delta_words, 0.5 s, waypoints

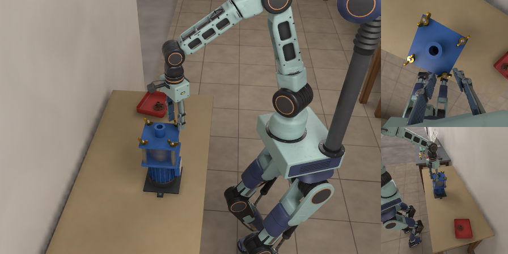R -54 939 1094, 1 100 1, -59 0 81, 53. Base. Camera 1212, 0 66 75, 100 0 0

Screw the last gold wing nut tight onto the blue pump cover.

R right 0 ccw 62 B500500500
